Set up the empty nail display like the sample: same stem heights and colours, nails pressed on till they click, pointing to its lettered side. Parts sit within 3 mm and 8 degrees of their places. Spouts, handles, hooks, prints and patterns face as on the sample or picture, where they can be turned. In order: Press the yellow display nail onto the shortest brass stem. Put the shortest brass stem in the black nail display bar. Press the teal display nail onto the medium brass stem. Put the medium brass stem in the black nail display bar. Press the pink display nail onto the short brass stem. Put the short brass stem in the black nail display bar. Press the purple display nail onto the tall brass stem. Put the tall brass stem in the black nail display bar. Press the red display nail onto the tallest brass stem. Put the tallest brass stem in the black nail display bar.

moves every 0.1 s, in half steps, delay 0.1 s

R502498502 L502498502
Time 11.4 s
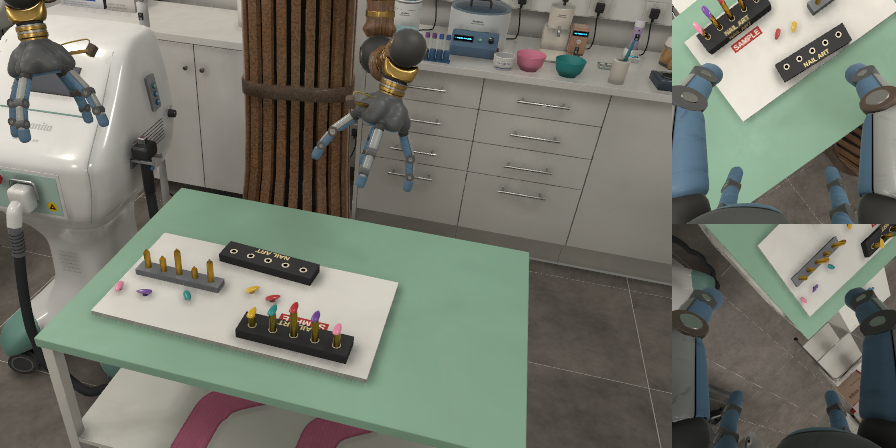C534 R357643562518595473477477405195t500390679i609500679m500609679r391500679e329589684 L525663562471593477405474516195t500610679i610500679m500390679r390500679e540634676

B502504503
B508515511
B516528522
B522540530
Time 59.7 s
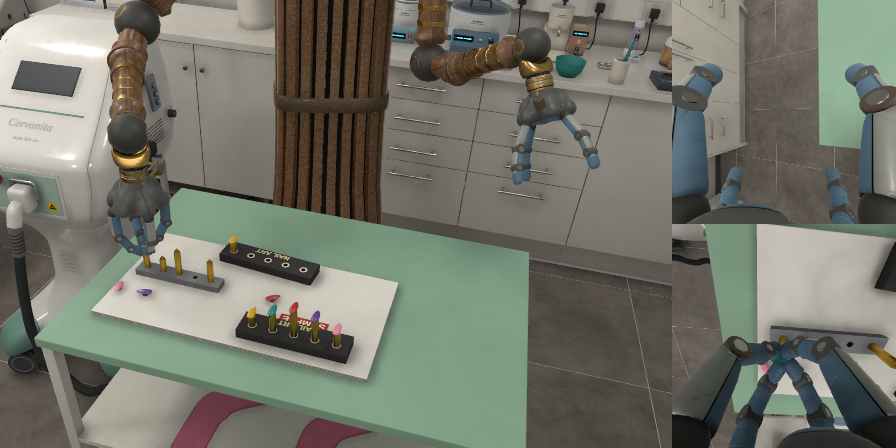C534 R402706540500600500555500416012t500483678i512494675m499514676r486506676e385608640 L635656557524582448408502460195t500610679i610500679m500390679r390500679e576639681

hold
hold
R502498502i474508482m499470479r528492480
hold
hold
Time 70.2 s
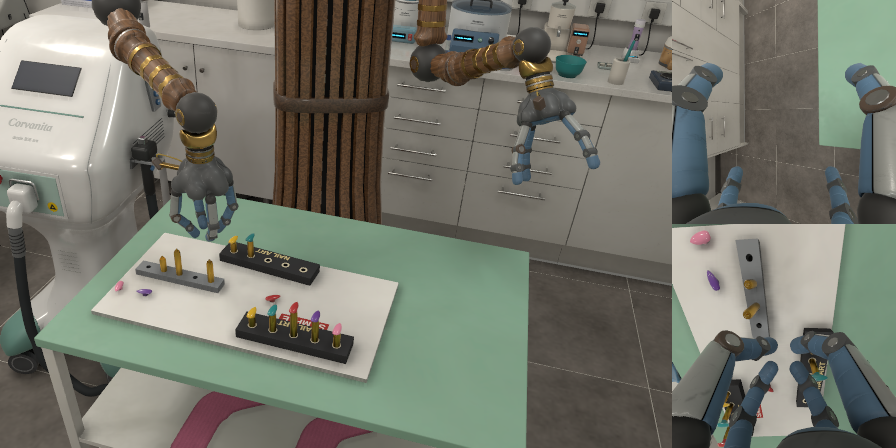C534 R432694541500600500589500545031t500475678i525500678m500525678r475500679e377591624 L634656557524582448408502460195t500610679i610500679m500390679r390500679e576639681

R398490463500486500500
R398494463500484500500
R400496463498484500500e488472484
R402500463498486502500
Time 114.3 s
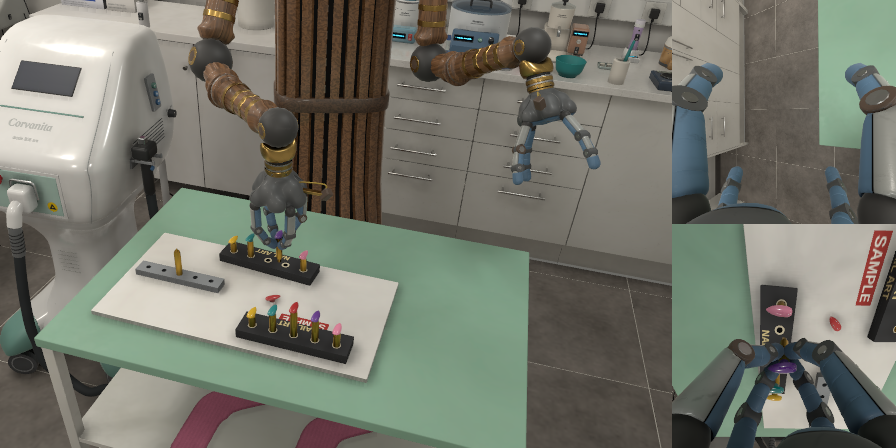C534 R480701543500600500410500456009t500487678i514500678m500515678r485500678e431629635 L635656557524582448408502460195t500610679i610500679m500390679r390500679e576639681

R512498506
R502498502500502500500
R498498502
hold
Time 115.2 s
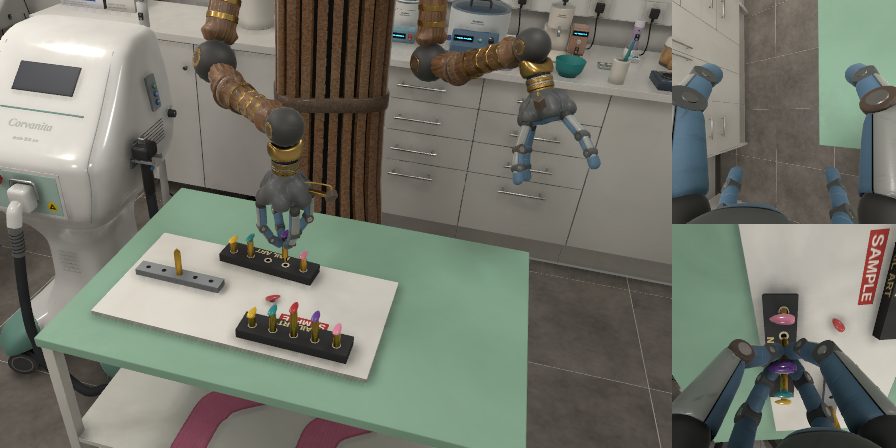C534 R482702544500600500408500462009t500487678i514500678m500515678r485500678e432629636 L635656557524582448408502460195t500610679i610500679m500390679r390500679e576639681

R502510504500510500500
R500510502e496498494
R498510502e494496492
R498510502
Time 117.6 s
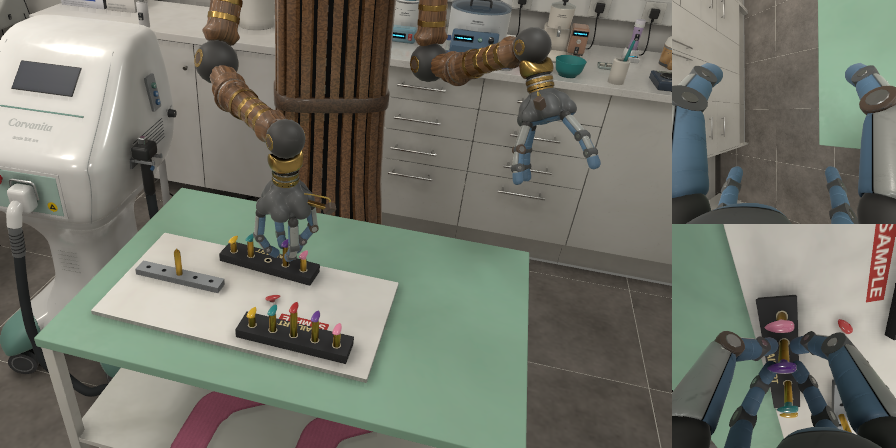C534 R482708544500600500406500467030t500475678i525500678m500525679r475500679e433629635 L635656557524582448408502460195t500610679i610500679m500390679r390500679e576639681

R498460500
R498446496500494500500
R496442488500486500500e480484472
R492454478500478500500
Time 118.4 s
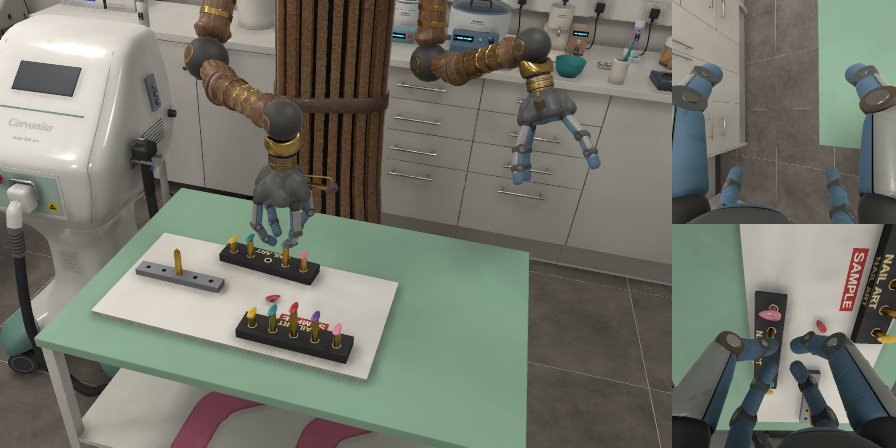C534 R480695535500600500417500444030t500475678i525500679m500525679r475500679e427623624 L635656557524582448408502460195t500610679i610500679m500390679r390500679e576639681

R490528464500466500500
R490532464498466498500e496472454
R490536464498466498500
R490540464498464500500
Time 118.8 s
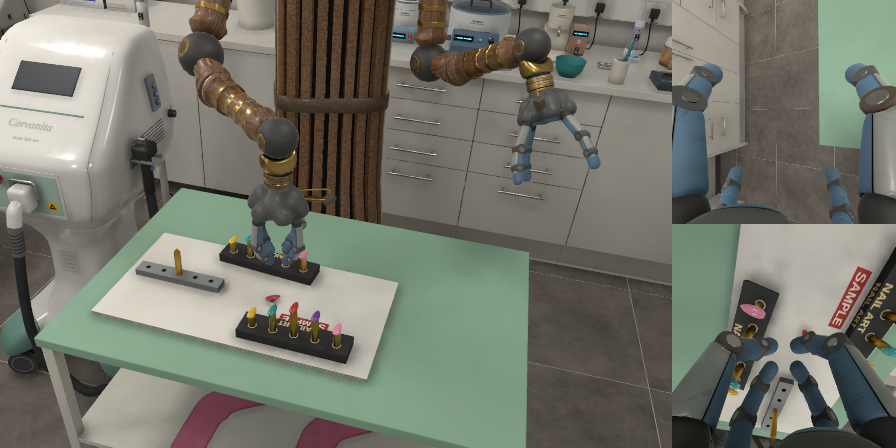C534 R478702527500600500435500424030t500475678i525500679m500525679r475500679e427617615 L635656557524582448408502460195t500610679i610500679m500390679r390500679e576639681

R490544466500464500500
R490538470498470500500
R492528476498478498500
R496518488498486498500
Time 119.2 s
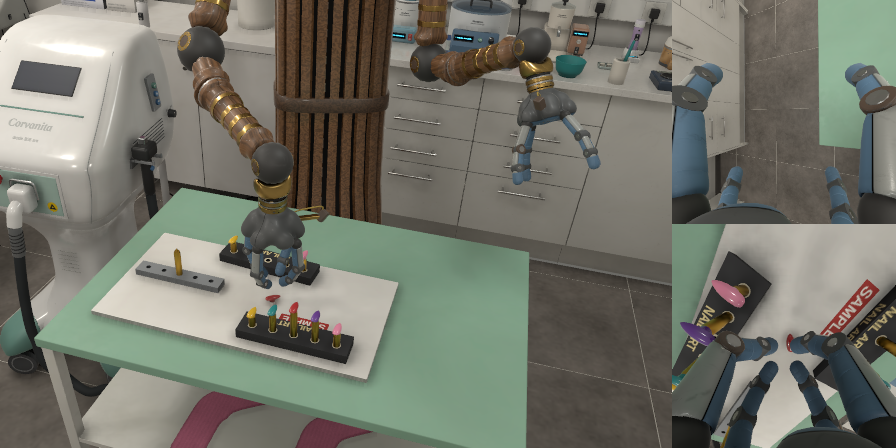C534 R476712519500600500456500410030t500475678i525500679m500525679r475500679e430612608 L635656557524582448408502460195t500610679i610500679m500390679r390500679e576639681

R498506496498494500500
hold
hold
hold
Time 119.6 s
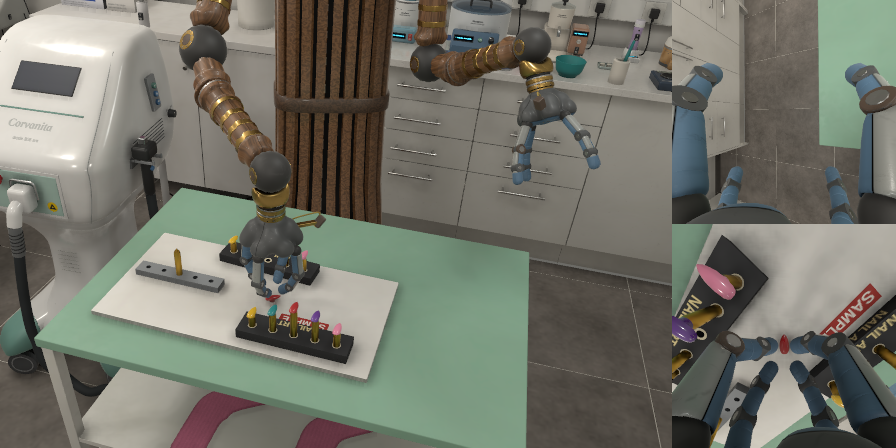C534 R476713518500600500460500408030t500475678i525500679m500525679r475500679e430612607 L635656557524582448408502460195t500610679i610500679m500390679r390500679e576639681

R500514502
R500530500
R500532502
R500524502
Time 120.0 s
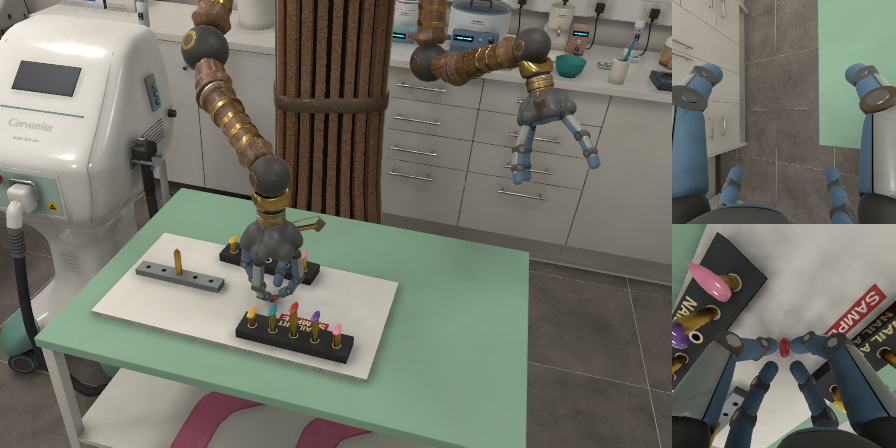C534 R476718517500600500460500408030t500475678i525500679m500525679r475500679e433612606 L635656557524582448408502460195t500610679i610500679m500390679r390500679e576639681

R500516502
R500508502
hold
hold
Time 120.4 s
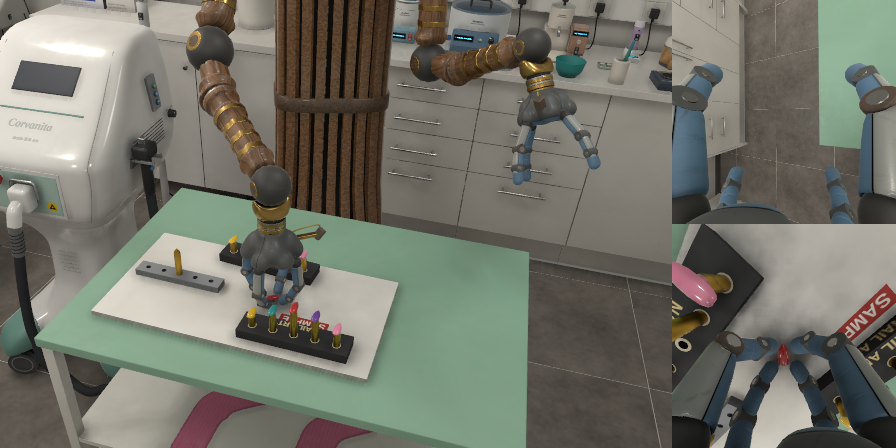C534 R476721517500600500460500408030t500475678i525500679m501525679r475500679e435612606 L635656557524582448408502460195t500610679i610500679m500390679r390500679e576639681

Rt500504500i496500500m499496500r505500500
hold
Rt500504500i496500500m500495500
Rt500504500i495500500m500495500r506500499
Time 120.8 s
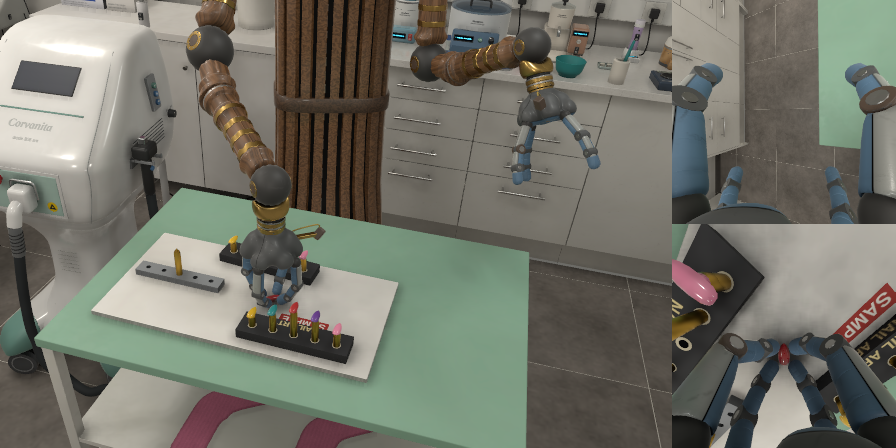C534 R476721517500600500460500408022t500479678i522500679m500521679r477500679e435612606 L635656557524582448408502460195t500610679i610500679m500390679r390500679e576639681

Rt500504500i495500500m500495500r506500499
Rt500504500i495500500m500495500r506500500
Rt500501499i498500498m501497498r503500498
Rt500503498i496500497m501495497r505500497
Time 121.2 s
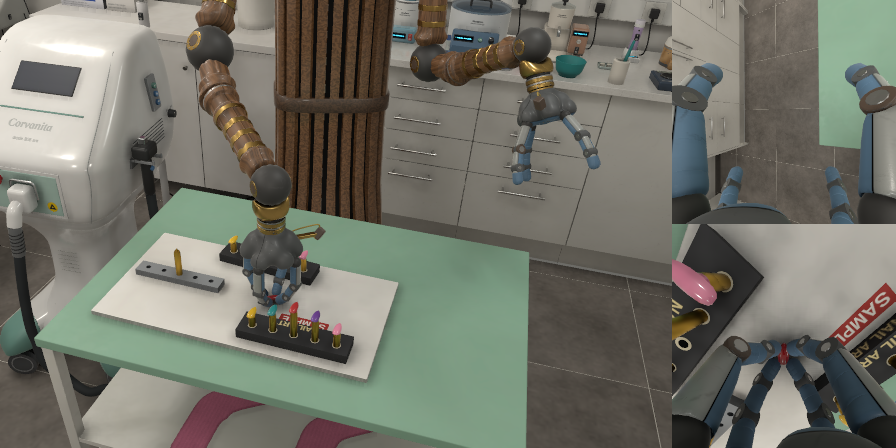C534 R476721517500600500460500408018t500481679i519500680m500519680r480500680e435612606 L635656557524582448408502460195t500610679i610500679m500390679r390500679e576639681

hold
Rr504500498
Rt500502499m500496498
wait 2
R500492504
R498484504500498500500
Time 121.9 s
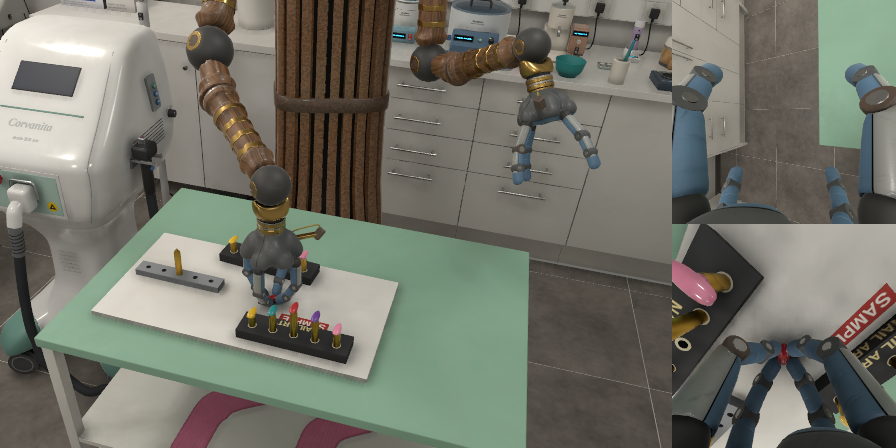C534 R476721518500600500460500408018t500481679i519500678m500518679r480500679e434612606 L635656557524582448408502460195t500610679i610500679m500390679r390500679e576639681

R480478508500492500500e476496502
R460474516500484500500
R442470519500476500500
R434466523500472500500
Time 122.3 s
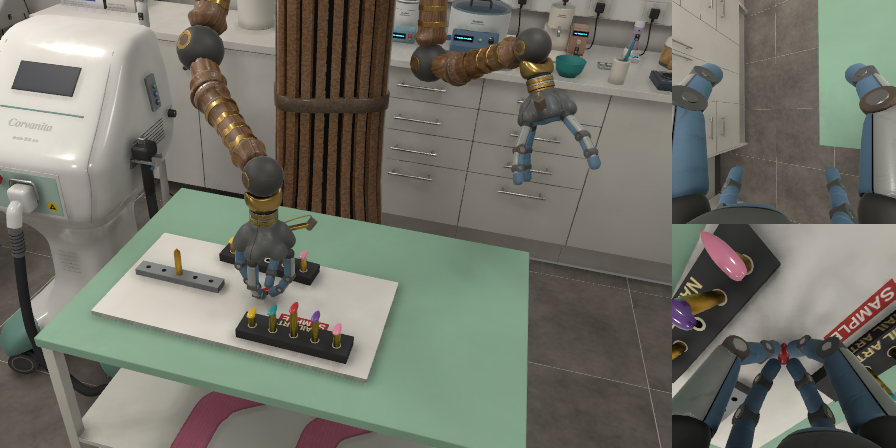C534 R469715520500600499471499404018t500481679i519500678m500518679r481500679e425613611 L635656557524582448408502460195t500610679i610500679m500390679r390500679e576639681

R430464521502472500500
R432466523502472500500e446496523
R432468523502470500500e446492523
R430468523502470500500t500503498i497499499m499496498r503501498e448492523
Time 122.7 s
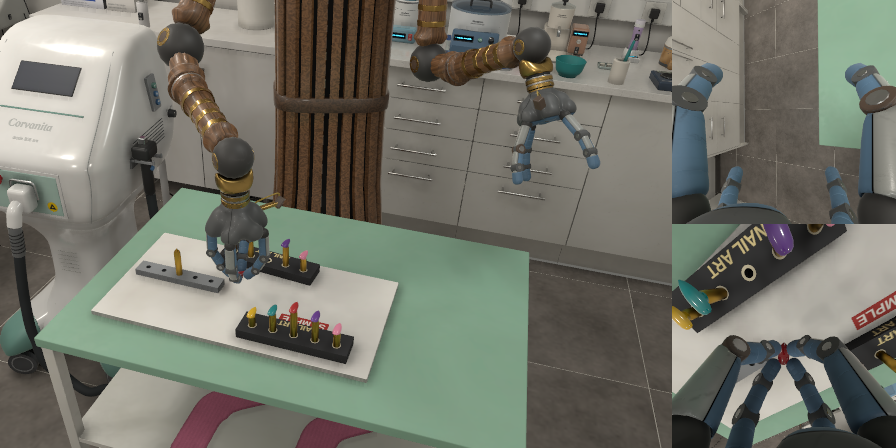C534 R453708525500600499493499400018t500481679i519500678m500518679r480500679e412614618 L635656557524582448408502460195t500610679i610500679m500390679r390500679e576639681

R430466521502472500500
R430466521500472500500
R430468523500470500500
R430470523502470502500
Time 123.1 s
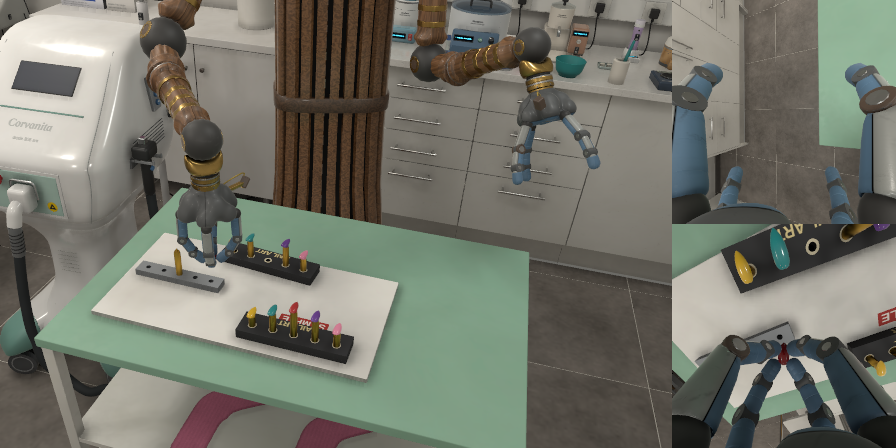C534 R438701529501600499515499401017t500481678i519500679m500518679r480500678e401613626 L634656557524582448408502460195t500610679i610500679m500390679r390500679e576639681

R430474523502470502500e452478517
R432478521502472500500
R442488517502476500500
R462500514500482500500
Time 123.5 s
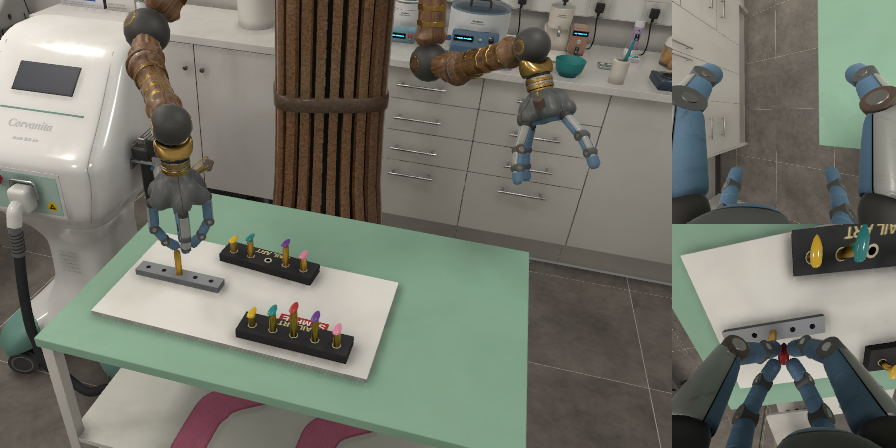C534 R423697533500600500536500407017t500481678i519500679m500518679r480500678e391609632 L634656557524582448408502460195t500610679i610500679m500390679r390500679e576639681

R480504508
hold
hold
hold
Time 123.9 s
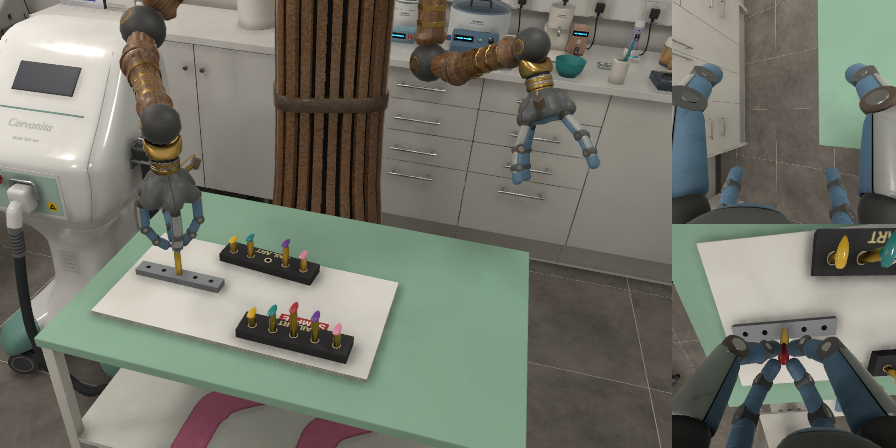C534 R421698534500600500539499408017t500481678i519500679m500518679r480500678e390609633 L634656557524582448408502460195t500610679i610500679m500390679r390500679e576639681

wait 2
R502500504
R502504504
R502508502
R502508502
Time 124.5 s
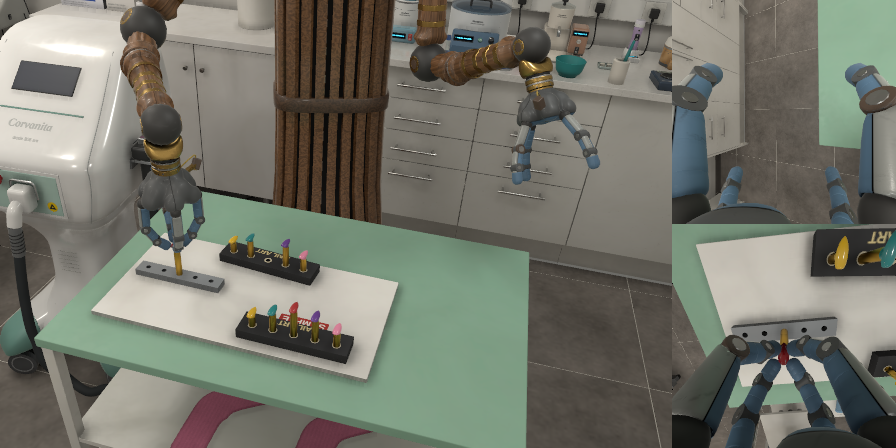C534 R421699534500600500539500408017t500481678i519500679m500518679r480500678e391609633 L634656557524582448408502460195t500610679i610500679m500390679r390500679e576639681

R502506502
R502506502
R502504502
hold
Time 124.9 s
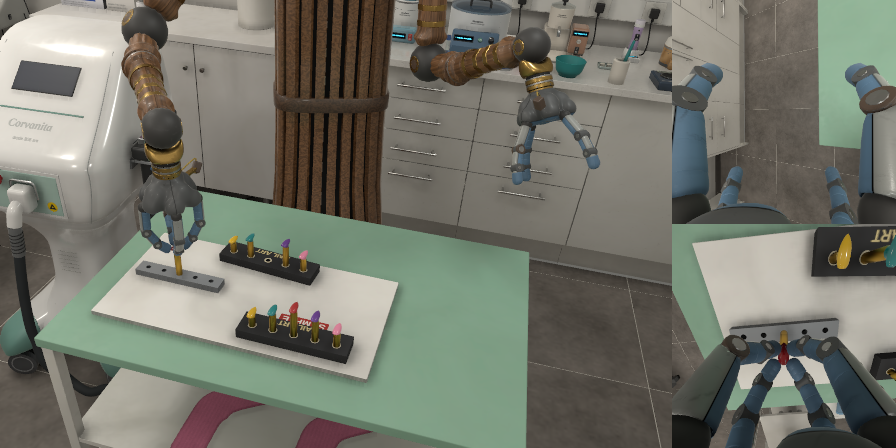C534 R421700534500600500539500408017t500481678i519500679m500518679r480500678e391610633 L634656557524582448408502460195t500610679i610500679m500390679r390500679e576639681

hold
R500508502t500508496i489498494m499488493r511501495
R500516502t500515491i478498486m499477485r522501487
R502522504t500522486i468499478m499468478r531501479
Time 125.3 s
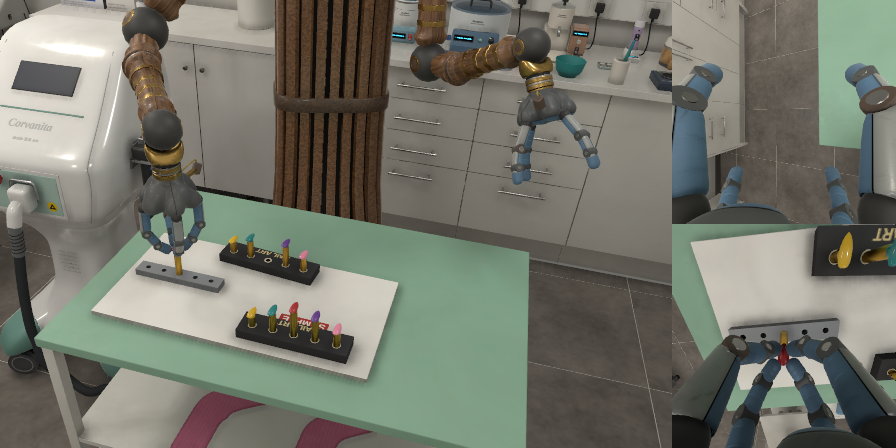C534 R421701534500600499539499408015t500482678i518500678m501517677r482499678e392610633 L635656557524582448408502460195t500610679i610500679m500390679r390500679e576639681

R502526504t500522486i469498479
R502526504t500521487i469499479m499469479r530501479
R502524504502500500500r530501480
R502514504
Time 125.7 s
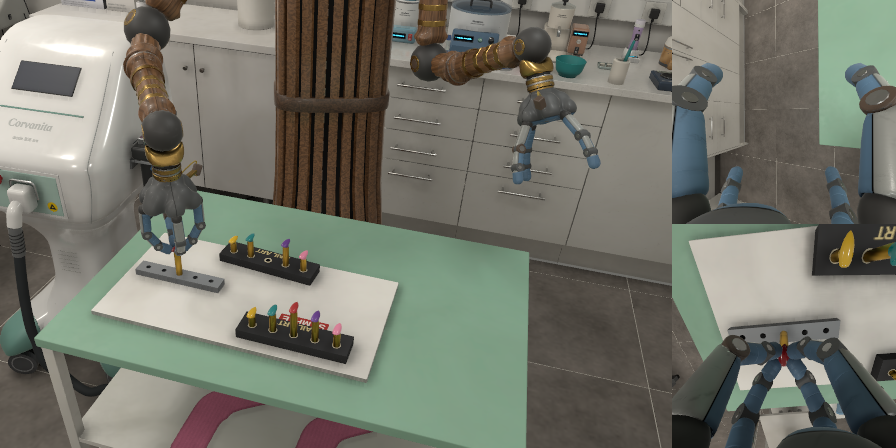C534 R421701534500600499539499408011t500483677i517502677m505514676r483499676e392610632 L635656558524582448408502460195t500610679i610500679m500390679r390500679e576639681

R502506504
R500506504
hold
R502506506
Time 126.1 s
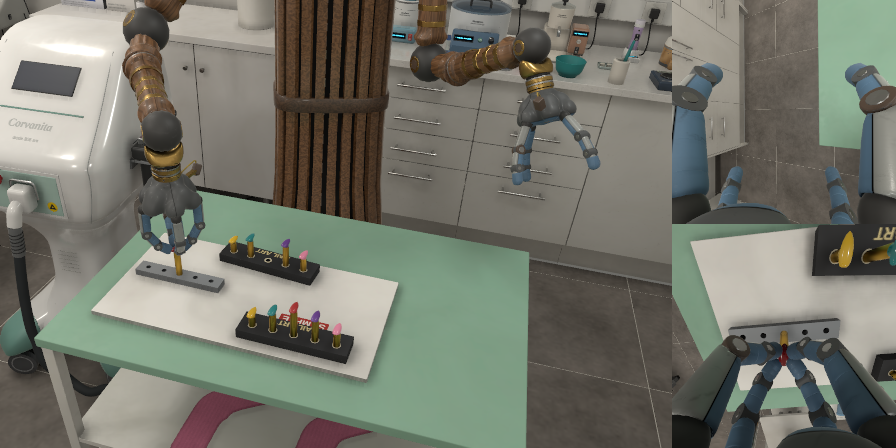C534 R421701534500600500539500408010t500483677i516502677m505513676r483499677e392610632 L634656557524582448408502460195t500610679i610500679m500390679r390500679e576639681

hold
Rt500515491i477498485m496479486r523501486
R502504504t500505497i492499496m499492496r508500496
Rt500499500i501500500m500501500r499500500
R502510504t500499500i501500500m500501500e500496494
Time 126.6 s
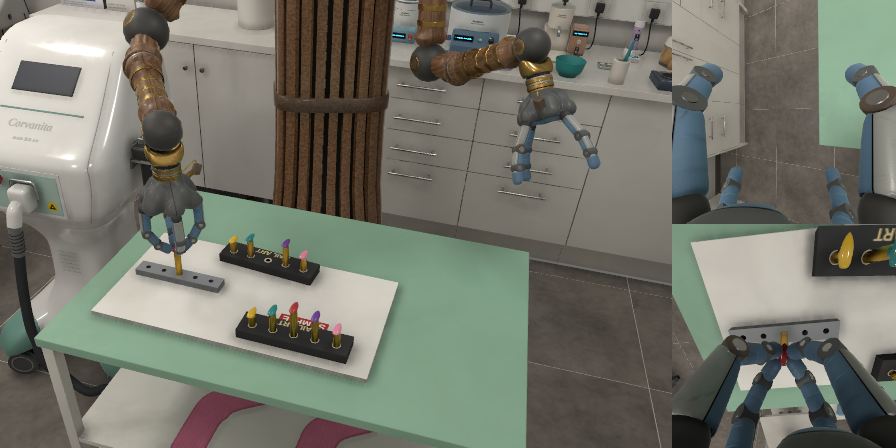C534 R421701534500600500539500408013t500482677i518502677m505515676r482498677e392610633 L635656557524582448408502460195t500610679i610500679m500390679r390500679e576639681

R502516504
R502522506
R502524504
R500512502i501499500m498502500r500501500
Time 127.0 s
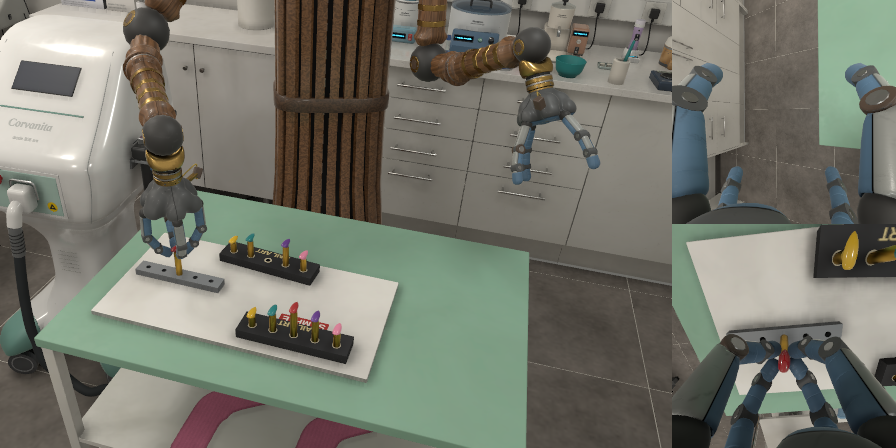C534 R421705534500600500539500408014t500482677i518502677m505516676r482498677e393610632 L634656557524582448408502460195t500610679i610500679m500390679r390500679e576639681

R502504502t500498501i502499501m497504501r498501501
Rt500497501i503499501m497505502r497501501
Ri503499501m498504502r497501501
Rt500498501i502499501m498503501r498501501
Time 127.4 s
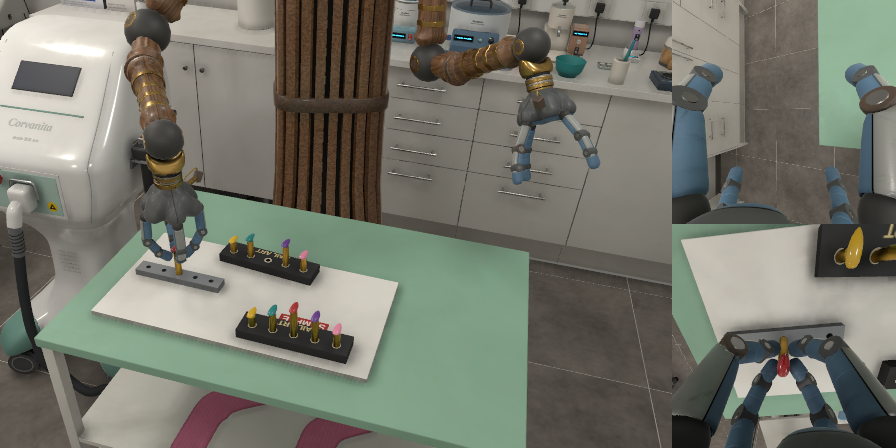C534 R421706534500600500539500408022t500479678i521501678m501520678r479500678e393611632 L634656557524582448408502460195t500610679i610500679m500390679r390500679e576639681

Rm499502501
Rt500501501i498499501m499499501r501500501
Rt500504500i495499500m499496500r504500500
Rt500505500m499495500
Rt500505500i494500500m500495500r505500500
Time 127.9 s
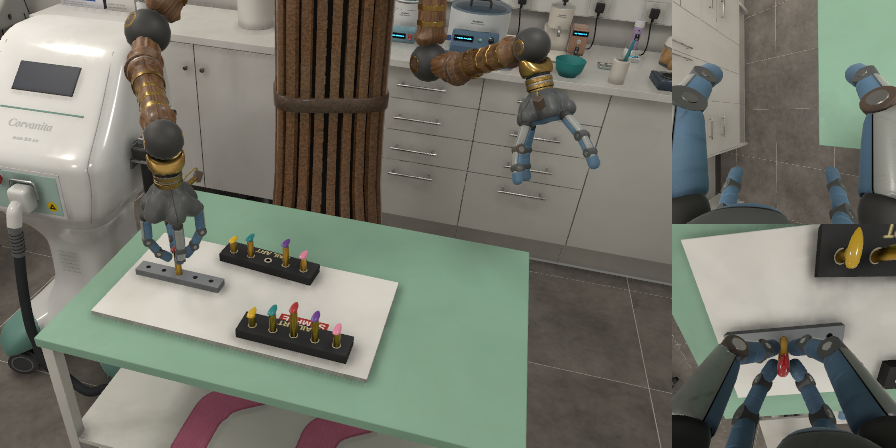C534 R421706534500600500539500408017t500482679i518500679m500518679r481500679e393611632 L634656557524582448408502460195t500610679i610500679m500390679r390500679e576639681

Rt500505500i495500500m500495500r504500500
Rt500505500i495500500m500495500r505500500
Rt500501499i498500499m500498499r502500499
Rt500506496i490500494m500490494r509500495
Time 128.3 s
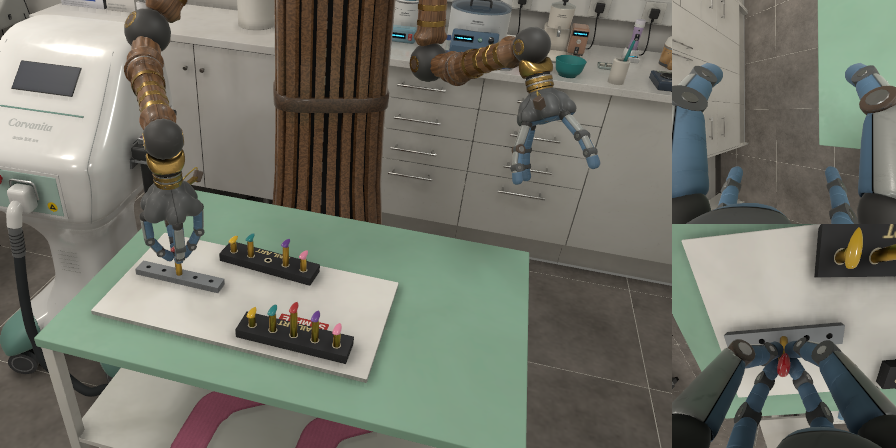C534 R421706534500600500539500408012t500485680i515500680m500516680r484500680e393611632 L634656557524582448408502460195t500610679i610500679m500390679r390500679e576639681

Rt500512492i482500488m500482488r517500489
Rt500515491i478500486m500478486r522500486
Rr521500487
R500490502
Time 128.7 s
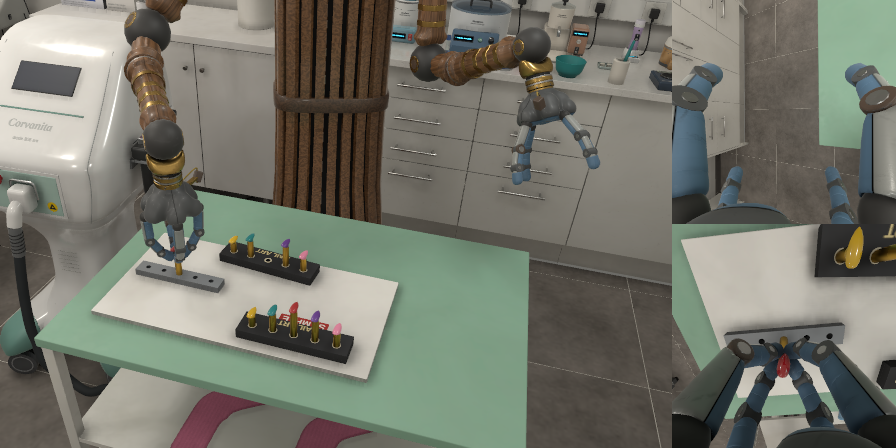C534 R421706534500600500539500408009t500486678i513500678m500514678r485500678e393611632 L634656557524582448408502460195t500610679i610500679m500390679r390500679e576639681

R502480502
R504464504
R512450506
R536438510500498500500
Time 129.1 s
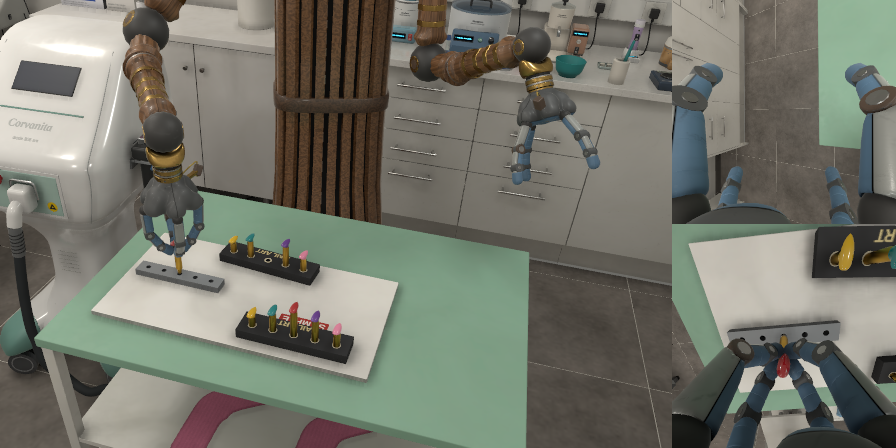C534 R422699535500600500539500408009t500486678i513500678m500514678r485500678e391610633 L634656557524582448408502460195t500610679i610500679m500390679r390500679e576639681

R562436517e498496494
R582444525e506500490
R594454527
R600466529502498500500
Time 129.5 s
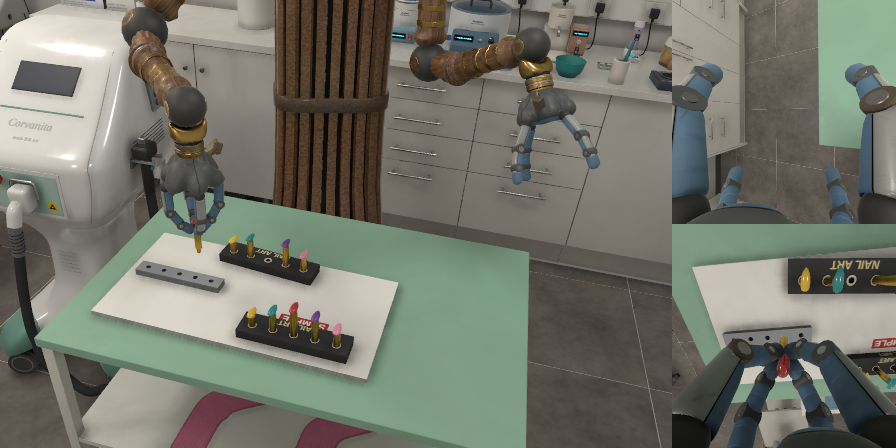C534 R438687539500600499540499408009t500486678i513500678m500514678r485500678e392611633 L634656557524582448408502460195t500610679i610500679m500390679r390500679e576639681

R602476529
R602490529500498500500e536514480
R600506529e538514480
R588530527
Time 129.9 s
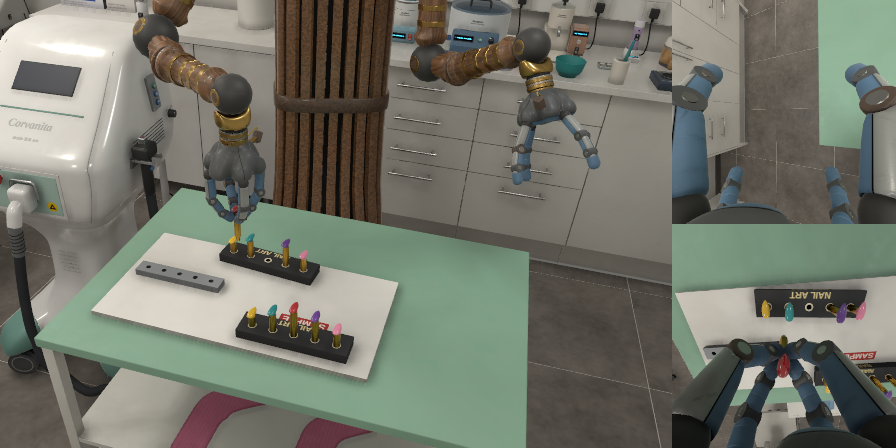C534 R460685545499600500541500409009t500486678i513500678m500514678r485500678e400614630 L635656557524582448408502460195t500610679i610500679m500390679r390500679e576639681

R572548521500498498500
R546558514
R522556508
R506534504
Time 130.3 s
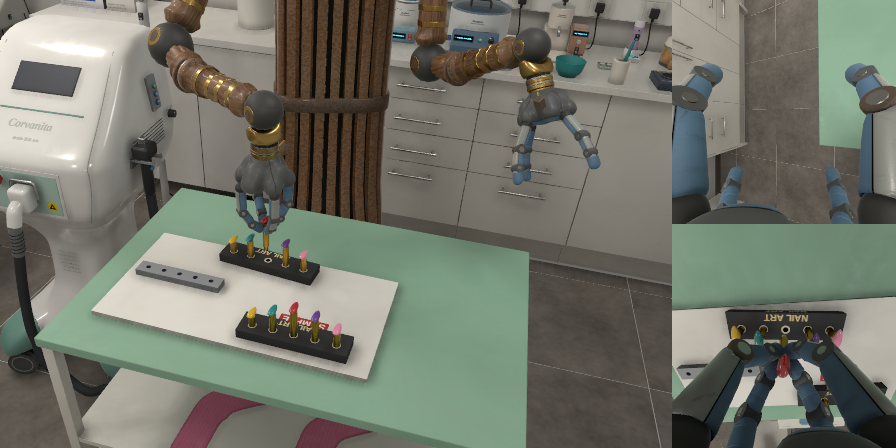C534 R471697548500600500542500409009t500486678i513500678m500514678r485500678e407619630 L635656557524582448408502460195t500610679i610500679m500390679r390500679e576639681

hold
hold
R500498502500500500500
hold
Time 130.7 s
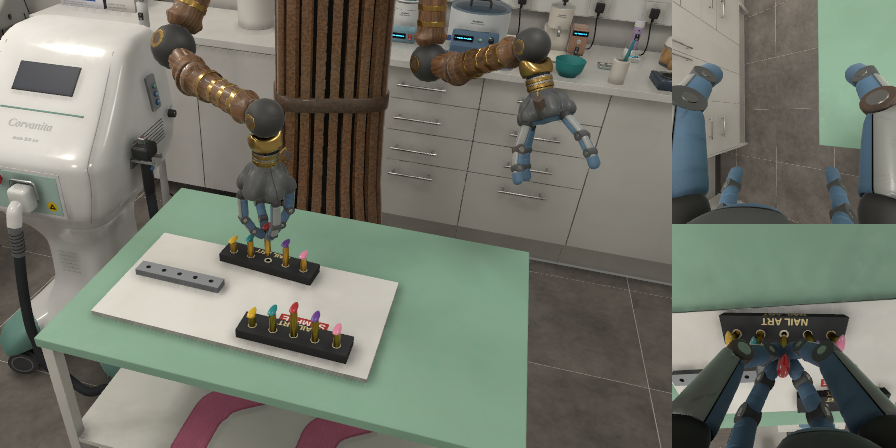C534 R471699548500600500542500409009t500486678i513500678m500514678r485500678e408619631 L635656557524582448408502460195t500610679i610500679m500390679r390500679e576639681

hold
R500502502500492500500
R500506502500486500500
R500510502500486500500
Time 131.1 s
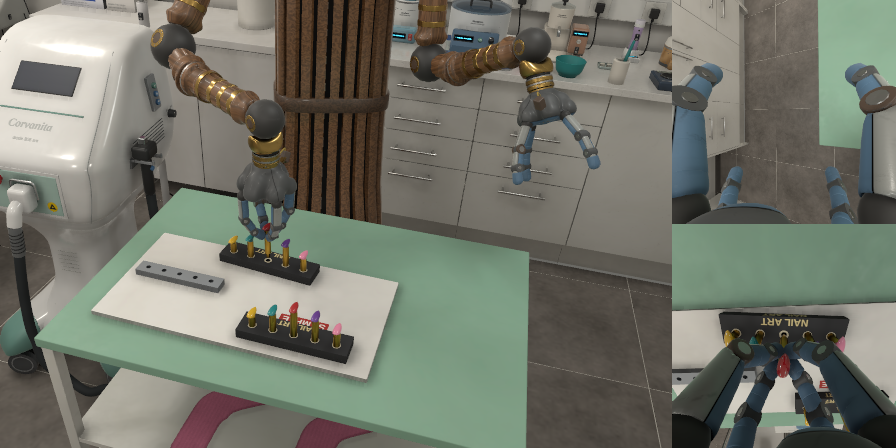C534 R471699548500600500546500411009t500486678i513500678m500514678r485500678e408618630 L635656557524582448408502460195t500610679i610500679m500390679r390500679e576639681

R500510502
R502510502
R502510504
R500508504
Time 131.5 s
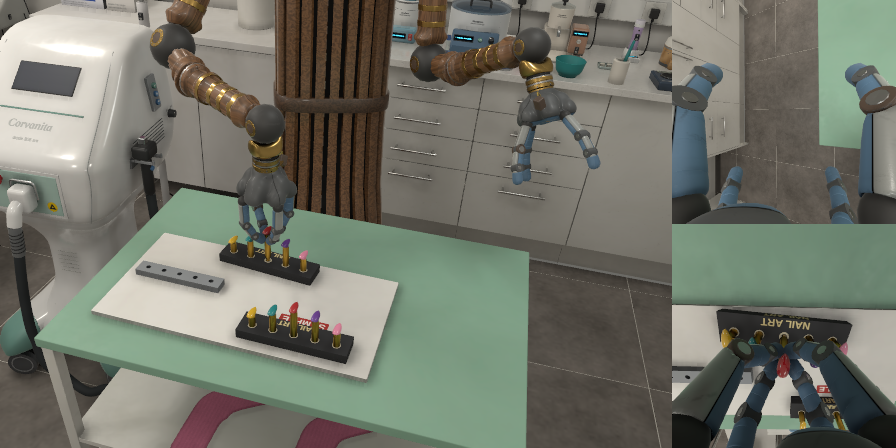C534 R471702548500600500549500413009t500486678i513500678m500514678r485500678e408619630 L635656557524582448408502460195t500610679i610500679m500390679r390500679e576639681

R500508502
R500510502
R500510502
R500508502
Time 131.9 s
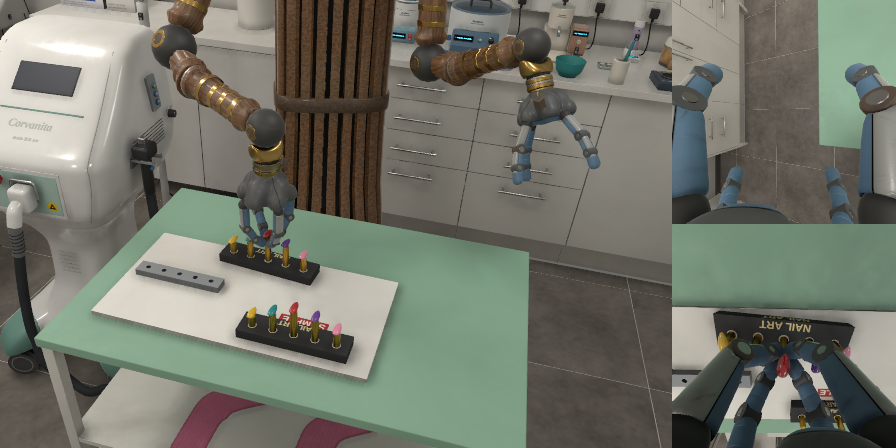C534 R471705548500600501549500413009t500486678i513500678m500514678r485500678e409619630 L635656557524582448408502460195t500610679i610500679m500390679r390500679e576639681

hold
hold
R500498502
hold
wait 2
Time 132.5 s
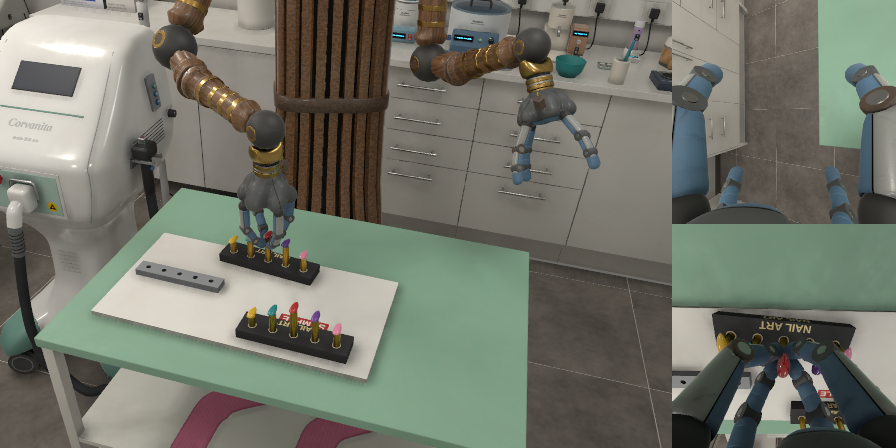C534 R472705548500600500549500413009t500486678i513500678m500514678r485500678e409619630 L635656557524582448408502460195t500610679i610500679m500390679r390500679e576639681

Rt500510494i486500491m500485491r515500491
R500500502t500503499i496500498m500496498r504500498
Rt500499500i501500500m500501500r499500500
Rt500499500i501500500m500501500r499500500
R500502502t500498500i502500500m500501500r498500500
Rt500498500i502500500m500502500r498500500
Rt500493500i507500500m500506500r494500500
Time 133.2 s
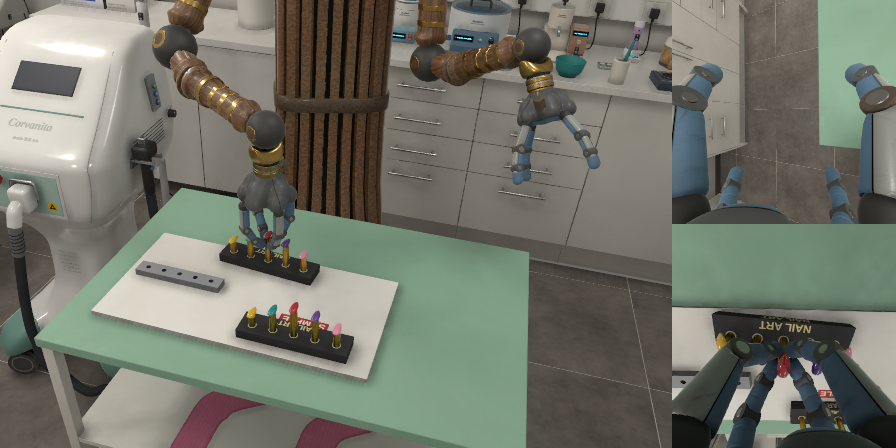C534 R472705548500600500549500413014t500483679i516500679m500517679r482500679e409619630 L635656557524582448408502460195t500610679i610500679m500390679r390500679e576639681

Rt500492500i509500500m500509500r492500500
Rm500507500r494500500
hold
hold
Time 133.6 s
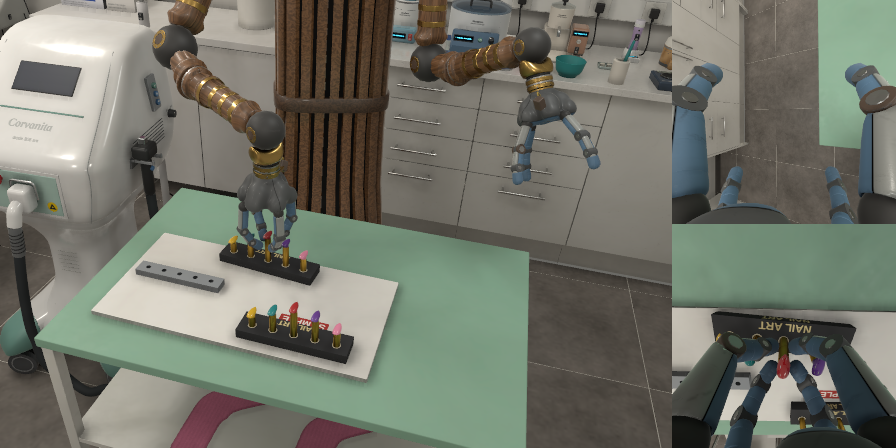C534 R472705548500600500549500413029t500475679i524500679m500524679r476500678e409619630 L635656557524582448408502460195t500610679i610500679m500390679r390500679e576639681

R500496502
R500488502
R498464502
R494440504498500502500
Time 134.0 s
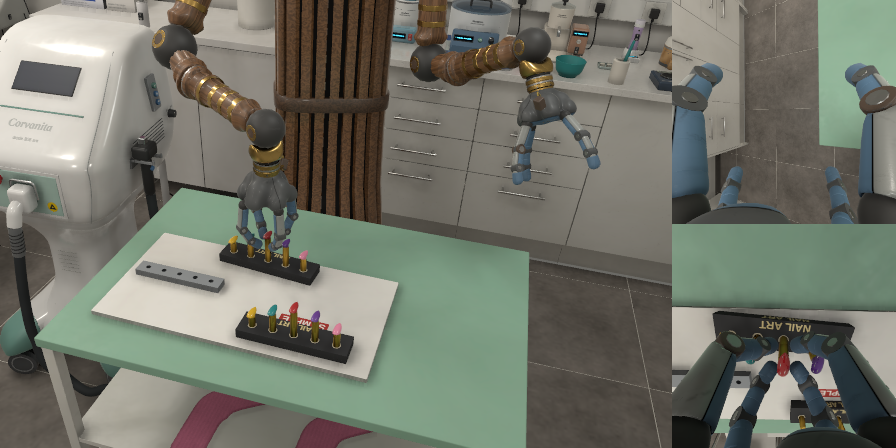C534 R471702548500600500549500413030t500475679i525500679m500525679r475500678e408619630 L635656557524582448408502460195t500610679i610500679m500390679r390500679e576639681

R480424510492500502500
R462422518484500502500e446486531
R442430523476500504500e410464537
R426444529470500506500e384438535
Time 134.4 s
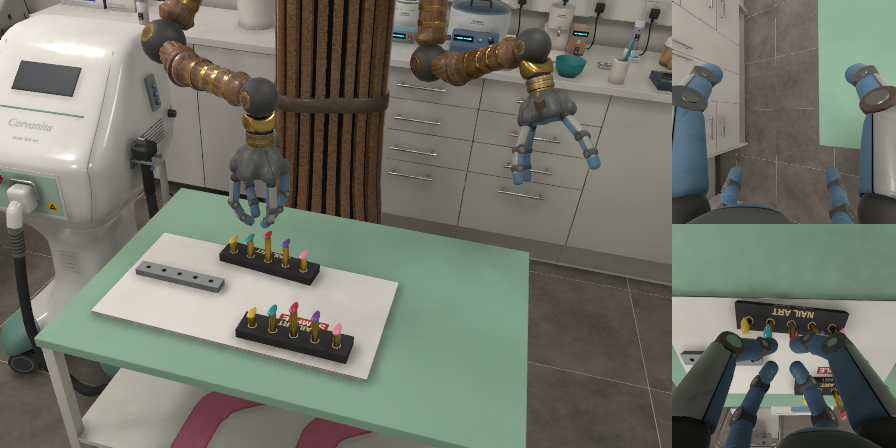C534 R464686550498599488549490414030t500475679i525500679m500525679r475500678e395615637 L635656557524582448408502460195t500610679i610500679m500390679r390500679e576639681

R420460533468500506500e378420537
R418470535468500506500e395432559
R416476535468500506500e421456589
R418478537468500506500e439470605
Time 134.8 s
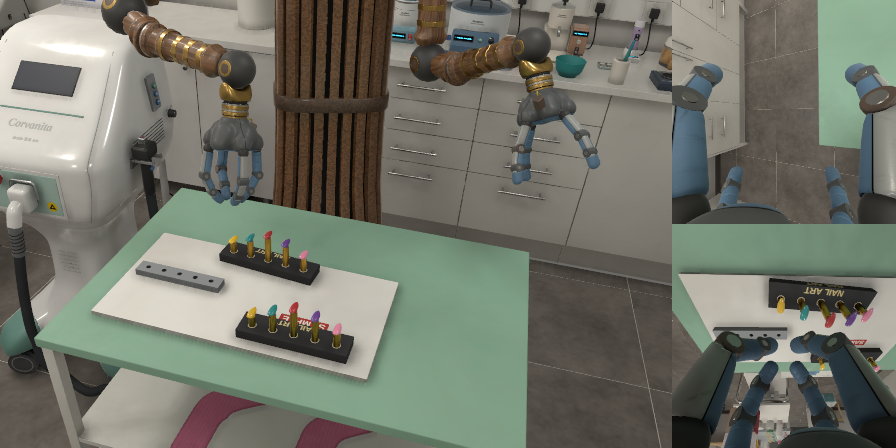C534 R445678556494593463550471418030t500475679i525500679m500525679r475500678e372601651 L634656557524582448408502461195t500610679i610500679m500390679r390500679e576639681

R432484531472498506500e455474594
R452490523478498504500e471482570
R474496512488500502500e486490538
R492498504
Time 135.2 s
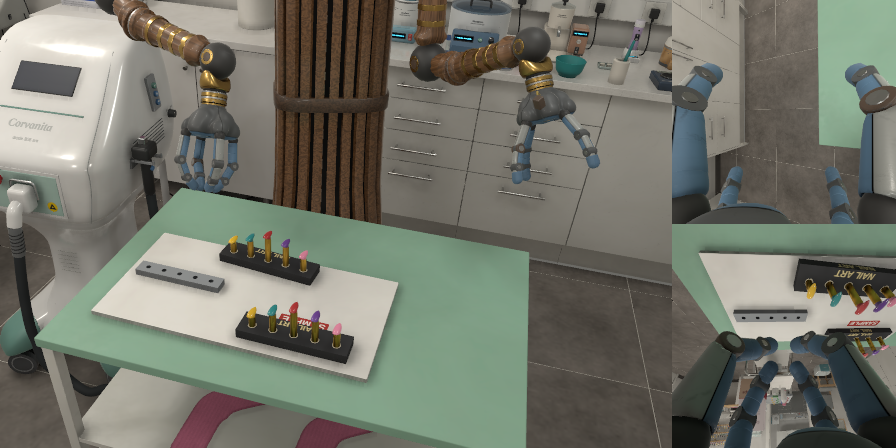C534 R434676561492585448552459425030t500475679i525500679m500525679r475500678e365597668 L634656557524582448408502460195t500610679i610500679m500390679r390500679e576639681

hold
hold
hold
hold
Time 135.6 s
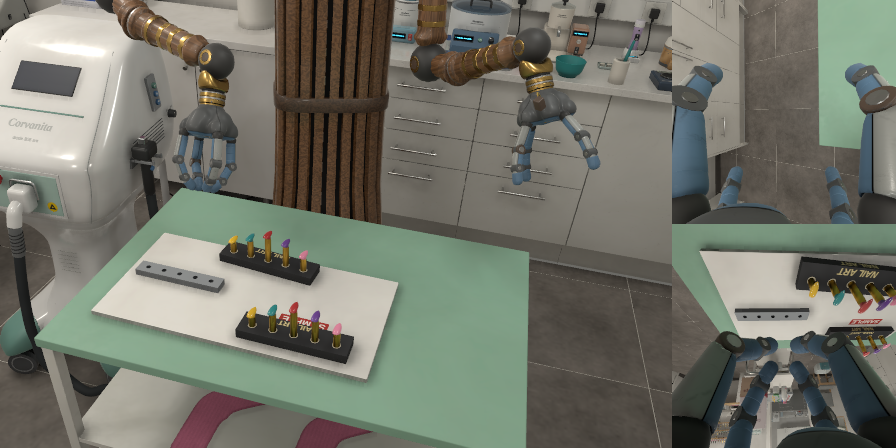C534 R433676560492585448552459425030t500475679i525500679m500525679r475500678e365597668 L634656557524582448408502460195t500610679i610500679m500390679r390500679e576639681

hold
hold
hold
hold
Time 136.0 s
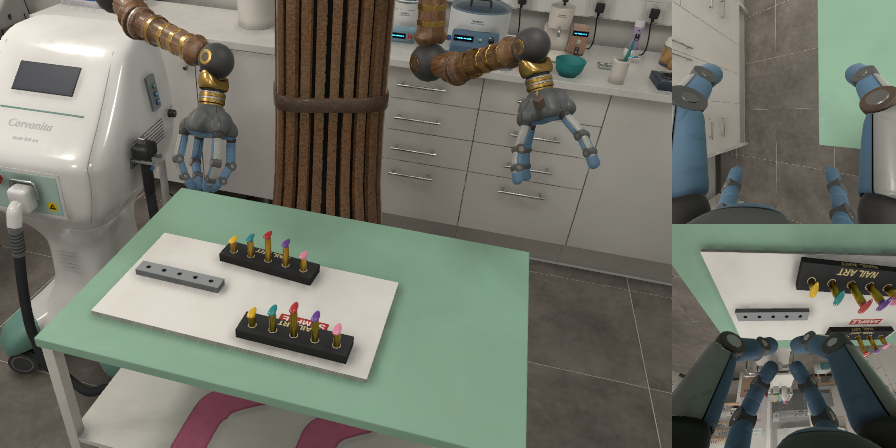C534 R433676561491585448552459425030t500475679i525500679m500525679r475500678e365597668 L634656557524582448408502460195t500610679i610500679m500390679r390500679e576639681

hold
hold
hold
hold
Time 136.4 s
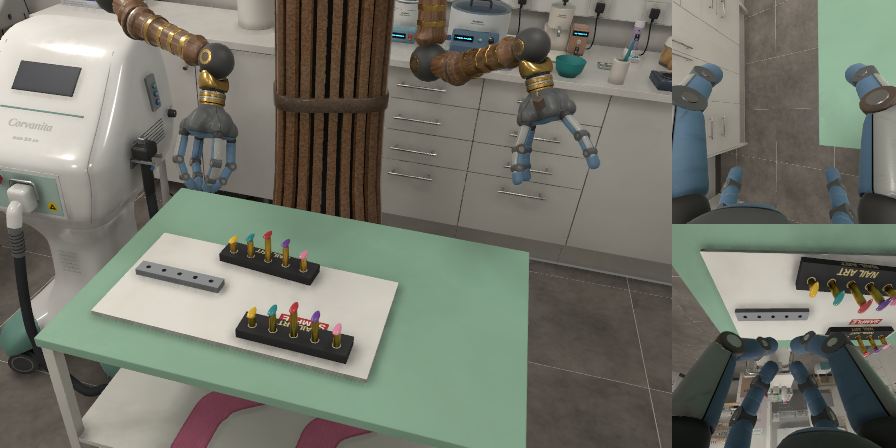C534 R433676561491585448552459425030t500475679i525500679m500525679r475500678e365597668 L634656557524582448408502460195t500610679i610500679m500390679r390500679e576639681

hold
